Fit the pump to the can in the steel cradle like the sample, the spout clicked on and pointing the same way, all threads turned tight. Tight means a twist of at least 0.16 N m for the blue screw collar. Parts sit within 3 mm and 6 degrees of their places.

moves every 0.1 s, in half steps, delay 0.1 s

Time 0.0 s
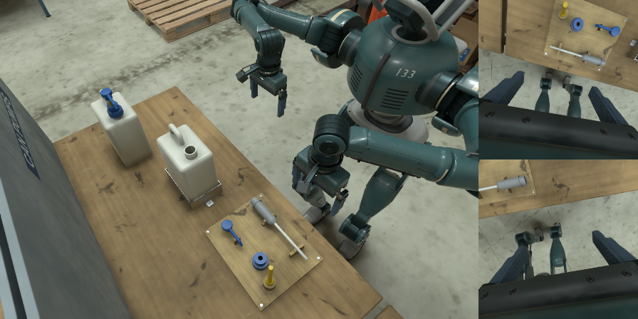C552 R511663434501600500436500577110e495619507 L535660348501600500436501577110e608617332

hold
B502502502
B507508505
B513515511
B519523516
B524528520
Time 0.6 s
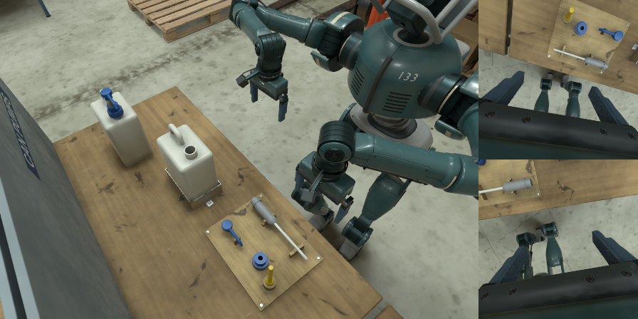C552 R512663426501600500435501576110e494619501 L537660341501600500434501575110e609617328

B527532522
B528534524
B528534524
B527532523
B523528520
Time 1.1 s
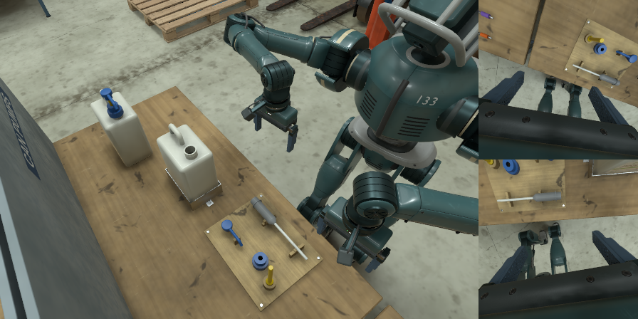C552 R515662395501600500429500570110e491619469 L547660312501600500428501569110e620617306

B518522516
B513515510
B506507505
hold
hold
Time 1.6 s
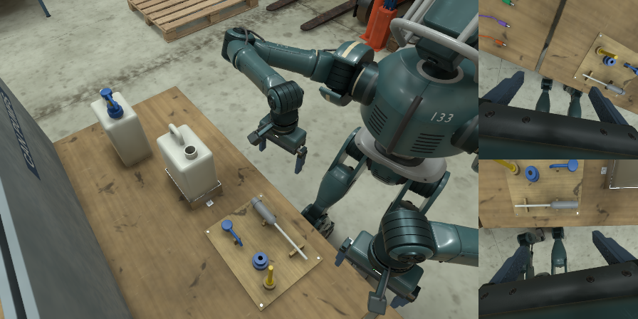C552 R517663379501600501426500567110e490619449 L553661298501600500425500566110e627617293

hold
hold
hold
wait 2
E491490
E475470
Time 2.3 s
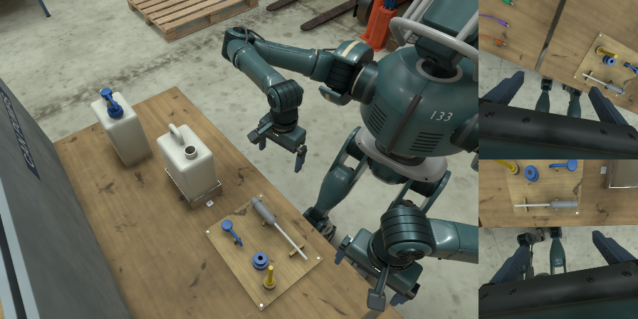C552 R517663380501600500426500567110e490619450 L553660299501600500425501566110e627617294

E460452
E460451
hold
hold
hold
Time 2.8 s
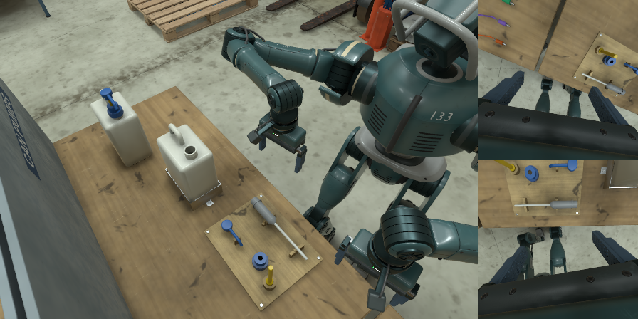C552 R517663380501600500426500567110e490619450 L553660298501600500425501566110e627617294

hold
hold
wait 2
R499508502499506497460
R495516504500512496460
R493528510500522491460
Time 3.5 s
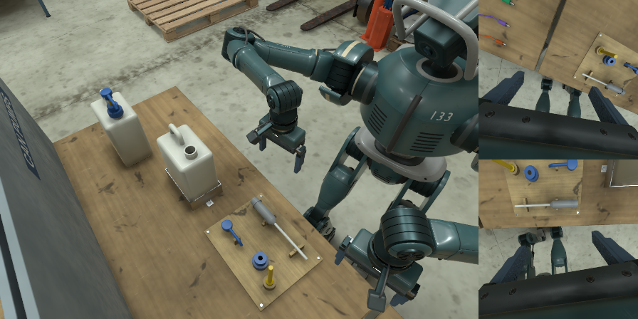C552 R517664380502600500428501569104e490619450 L553660298501600500425501566110e627617294

R492536511499528488460
R489544512499534486466
R489546512499536486500
R487548511499536486500
R489548512499536486500
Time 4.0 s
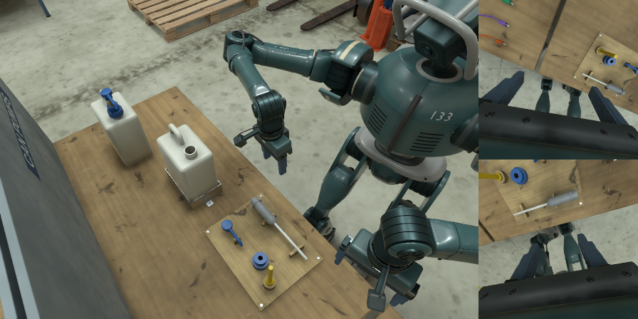C552 R514674383513599497451509586059e490626457 L553660298501600500425501566110e627617294

R489546512499538486500
R487546511499538486500
R487546511500536484500
R487546511500536484500
R487546511499538486500
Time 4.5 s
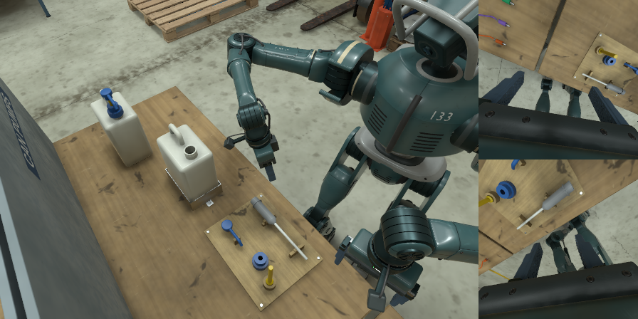C552 R511687386525596490484514598056e492633466 L553660298501600500425501566110e627617294

R487546511500538487500
R487546511499536486500
R485546510499536486500
R485546510499536486500
R485546510499536486500
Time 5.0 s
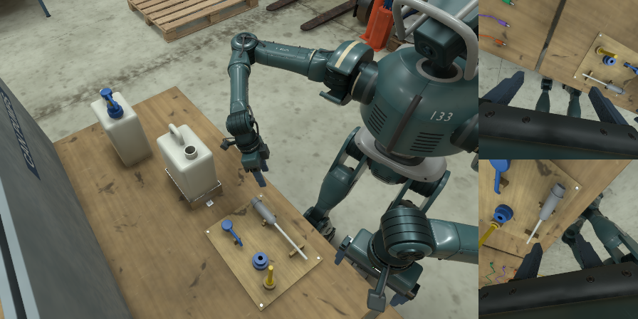C552 R507698388532593481517514598056e495637474 L553660298501600500425501566110e627617294

R485546510500538484500
R485546510500538484500
R485546510499536486500
R485544510500536487500
R485544510500538487500
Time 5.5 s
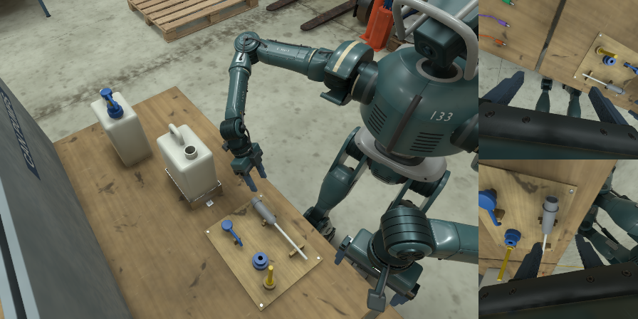C552 R503712391536587467553509584056e498640480 L553660298501600500425501566110e627617294

R484546509499536486500
R484544509499534486500
R485538510499532488500
R489530508500526491500
R493520505499516493500
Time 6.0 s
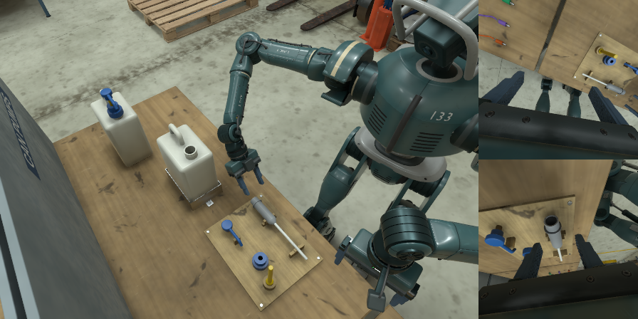C552 R499723394535583456578501563056e499642482 L553660298501600500425501566110e627617294

R496510503499508497500
hold
R500500500
hold
R499500497
R501502494
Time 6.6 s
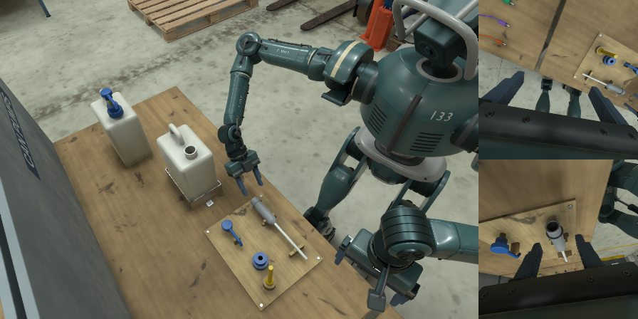C552 R498725394534582454581500559056e500642483 L553660298501600500425501566110e627617294

R502504488500500500490
R504510484e487498482
R505518482
R502530483500500500500
R503542490
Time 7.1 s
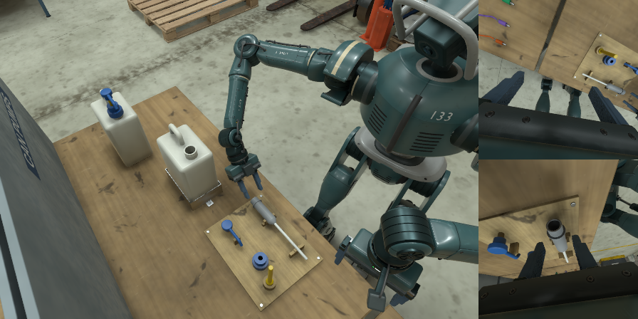C552 R498727391534582454581500559046e497642479 L553660298501600500425501566110e627617294

R500546496
R500544500
R502534501
R499520502
R498508499
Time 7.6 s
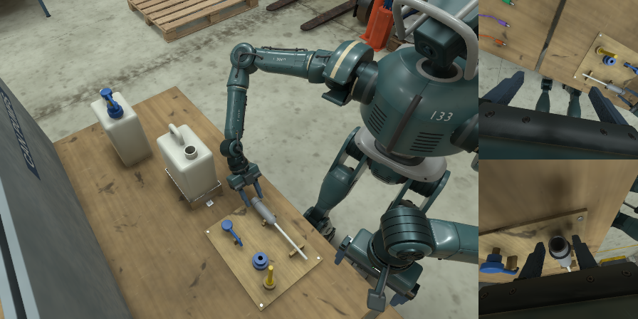C552 R499738390534582454581499559046e495646473 L553660298501600500425501566110e627617294

hold
R500500500
R500500500500500500460
R500500500500500500460
R500500500500500500460
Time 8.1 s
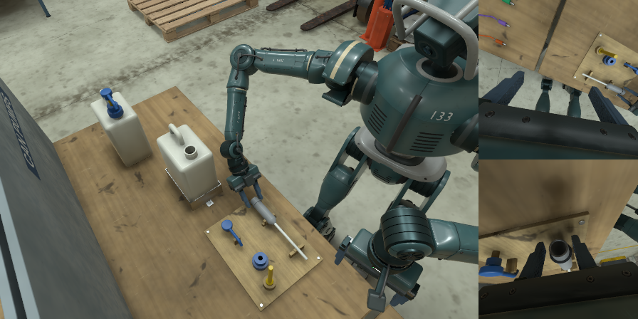C552 R499739390534582454581500559040e495647473 L553660298501600500425501566110e627617294

hold
hold
hold
R500488500
R500472500
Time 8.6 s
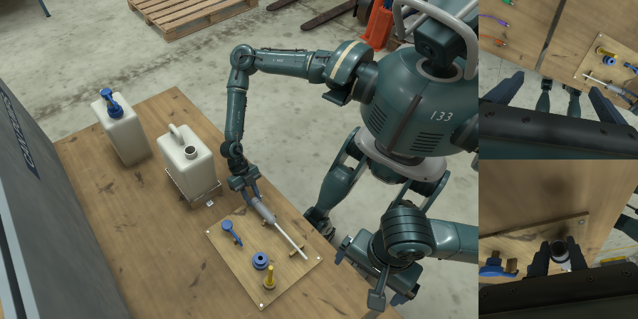C552 R499739390534582454581500559029e495647473 L553660298501600500425501566110e627617294

R497450501501498503500
R492432502503494506500
R483416507504490514500
R476404510505486521500
R468398512508484527500
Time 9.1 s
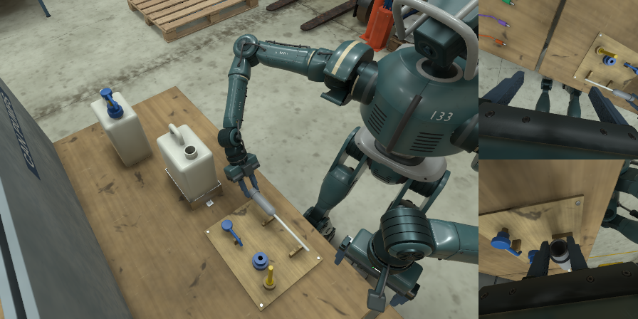C552 R496722391530585457578504563029e497642479 L553660298501600500425501566110e627617294

R463398514511482531500
R460398515510480533500
R460396515510478533500
R460396515510478533500
R458396514510478533500
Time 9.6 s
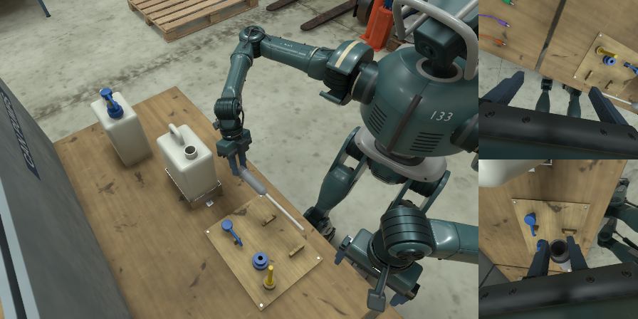C552 R487694395510594469561519577029e501638485 L553660298501600500425501566110e627617294

R458396514510480533500
R458394514510480533500
R459394512510480533500
R459392512511480533500e492476482
R458392514511480533500e491468479
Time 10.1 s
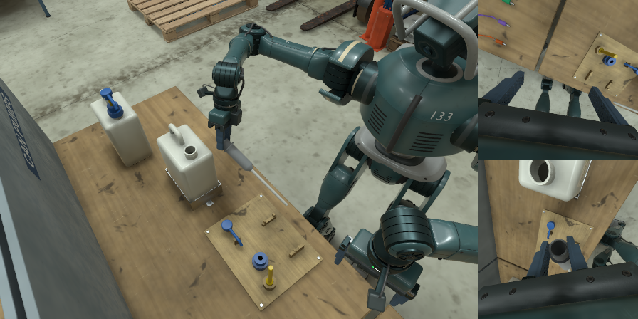C552 R476666399486596477538527588029e500635483 L553660298501600500425501566110e627617294

R458392514510480533500
R458392514510480533500
R459392512510480533500
R459390512510480533500
R459392512510478533500
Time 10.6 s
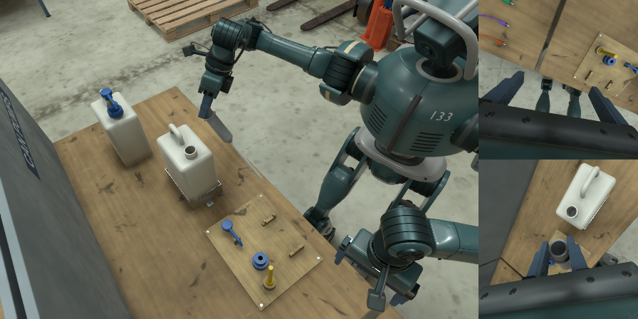C552 R465636402462590480512526596029e497627478 L553660298501600500425501566110e627617294

R459400512511478533500
R459412512511480533500
R462434511510480533500
R462456511510480533500
R462474511509480534500
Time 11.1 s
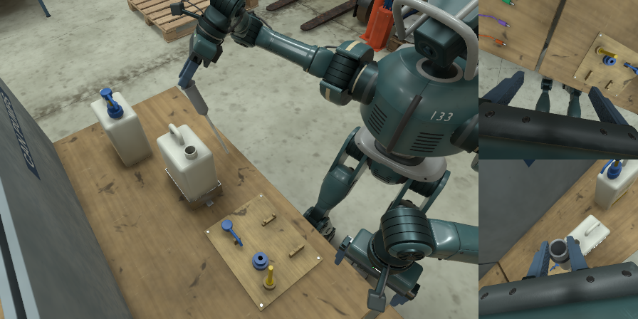C552 R455614405441578479487517598029e496621474 L553660298501600500425501566110e627617294

R463484510509478534500
R465490511509480530500
R470492509508482527500
R478494506506486522500
R486496504504492514500
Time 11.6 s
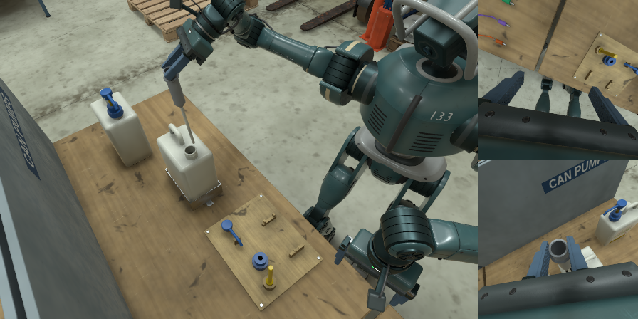C552 R446610408425561472467503594029e499626479 L553660298501600500425501566110e627617294

R493498501
hold
R500500500500500500500
hold
R500500500
R500506496
R501516494
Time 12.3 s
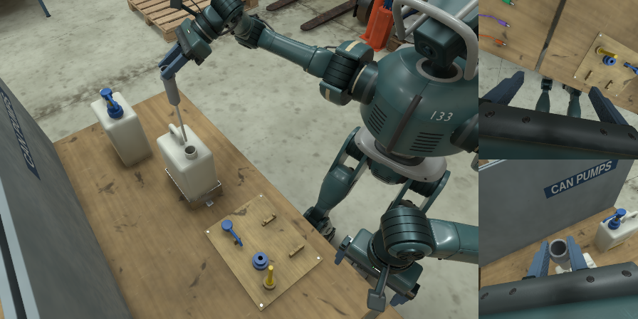C552 R444610408424558471464500593029e499627481 L553660298501600500425501566110e627617294

R501536494
R501556494498498499500
R500580496
R499618497
R491658500
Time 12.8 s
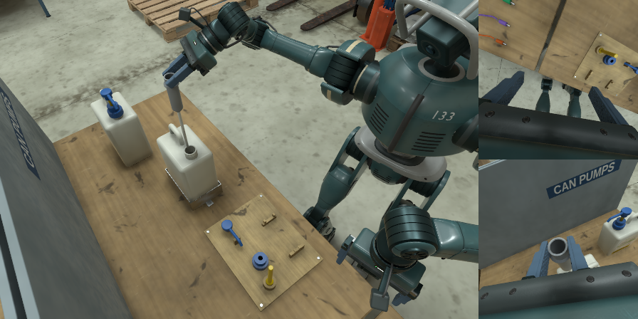C552 R446615407420551468464501593030e501631485 L555660299500600500425500566110e627617294

R483510498499500497500
hold
hold
hold
hold
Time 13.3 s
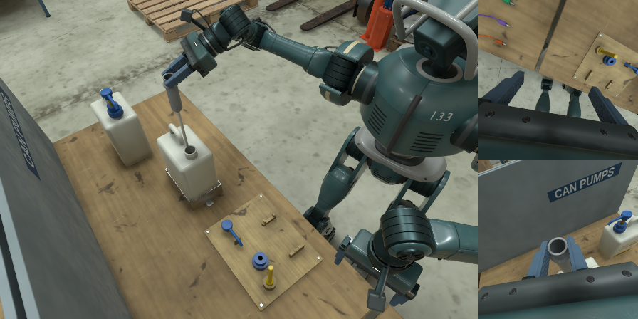C552 R445615407419549468464501593029e502632486 L554660298501600500425501566110e627617294

R496510500
R496508500
R497506501
R497504501
R498502499
R498500499
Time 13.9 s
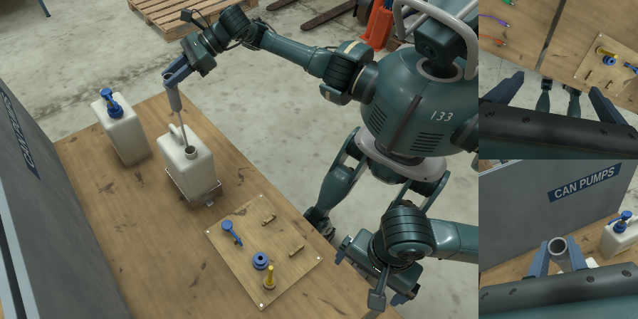C552 R445615407419549468464501593029e502632486 L553660298501600500425501566110e627617294

R501494498
R503488495
R505484491499500497500
R506486489
R506490489499500497500
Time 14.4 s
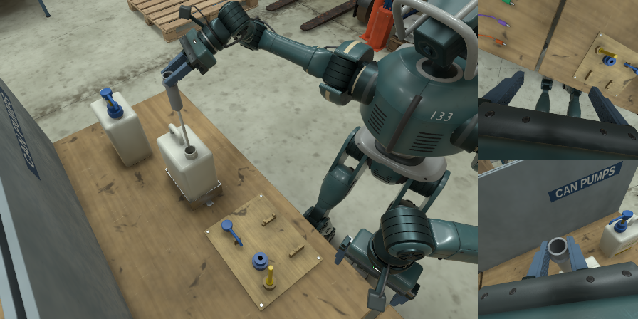C552 R445613406420551468464502593029e501630484 L553660298501600500425501566110e627617294

R504496493
R500498496
hold
R500500500
hold
R502504501
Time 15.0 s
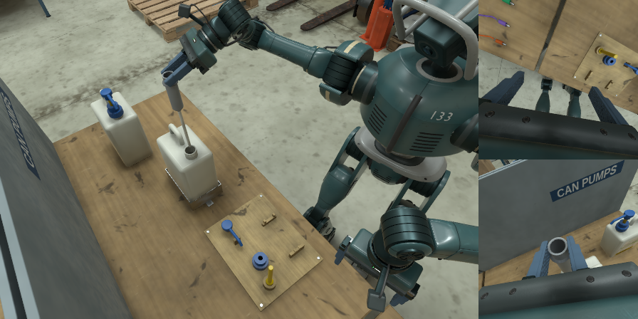C552 R446612404421552468464502593029e500629482 L553660298501600500425501566110e627617294

R502512501
R500530500
R500552500
R502576501
R502594501
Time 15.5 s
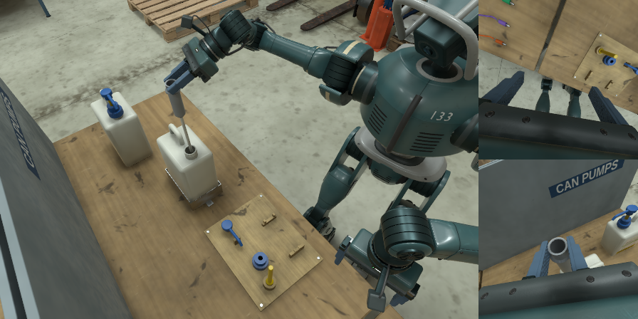C552 R446620404420551468464502593029e501632485 L553660298501600500425501566110e627617294

R503606499
R503612499498498499500
R502608501
R502600501
R503590499
